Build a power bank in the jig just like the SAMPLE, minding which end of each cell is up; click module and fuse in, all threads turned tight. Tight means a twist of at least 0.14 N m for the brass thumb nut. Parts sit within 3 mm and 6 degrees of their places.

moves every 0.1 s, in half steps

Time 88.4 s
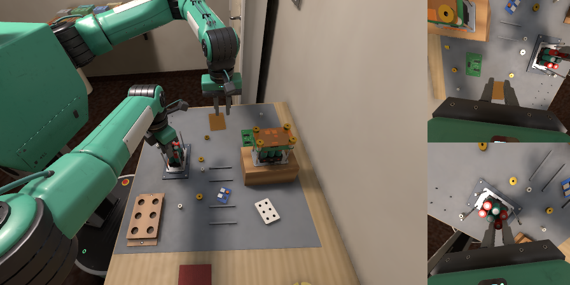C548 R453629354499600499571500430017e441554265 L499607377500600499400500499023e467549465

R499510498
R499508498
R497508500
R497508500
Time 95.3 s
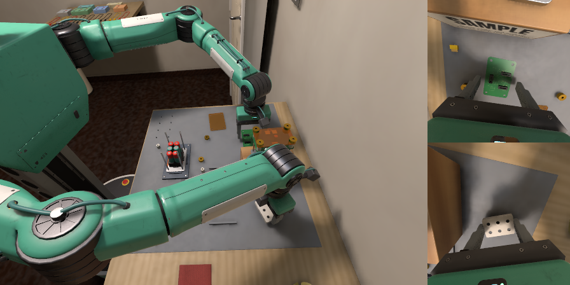C548 R529641312500600499537499407065e444570274 L526642383501600499400501498080e471565457

R491402505500502500500
R470406520500506500500e496446483
R442422537500510500500e490448469
R423444547500512500500e488460466
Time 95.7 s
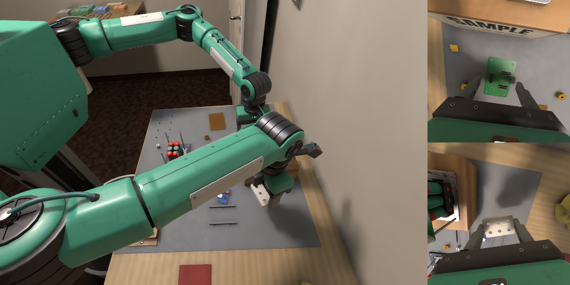C548 R524624315501600499534499406065e442557268 L526641383501600499400501498080e471565457

R413462555501512502500e486470470
R410470560501514502500
R407478560501514502500
R406484561501512502500
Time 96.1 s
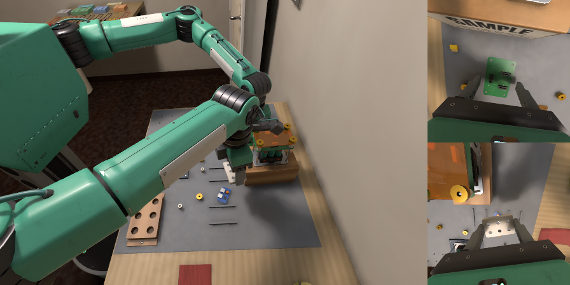C548 R503615329501600499524499403065e439550261 L526642383501600499400501498080e471565457

R406488561501512502500
R407490563501512502500
R407494563501512502500
R407496563501514502500
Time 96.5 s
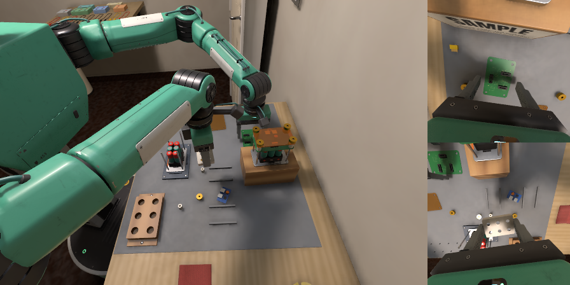C548 R483613342500600499515499401065e438547261 L526642383501600499400501498080e471565457

R406498561501514502500
R406504561500512503500e510488531
R410512560500512503500
R425532551501510502500
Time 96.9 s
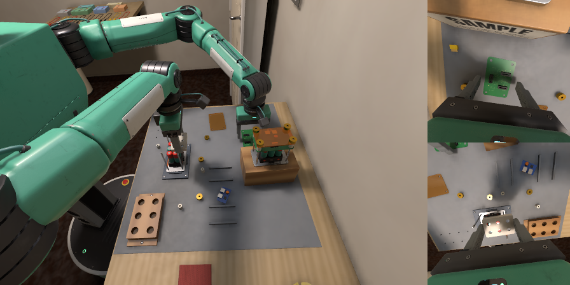C548 R465614354499600499506499400065e440544268 L526642383501600499400501498080e471565457

R445552534500508500500
R471550516
R490536503
R497520500
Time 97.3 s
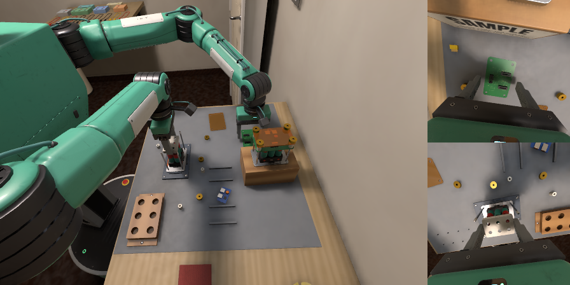C548 R456625360499600498501498400065e442549272 L526642383501600499400501498080e471565457

hold
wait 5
R499498498
hold
R499498498
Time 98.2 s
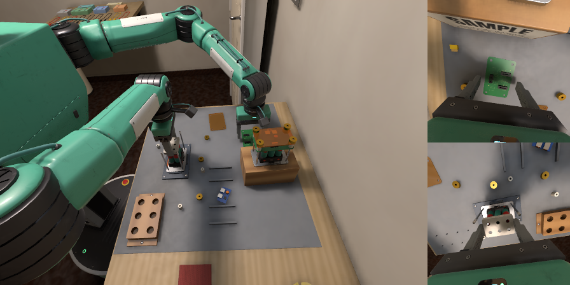C548 R456626360499600498501498400065e443549272 L526642383501600499400501498080e471565457

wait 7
R499500498
R499504498502500499500
R499508498
R497508497
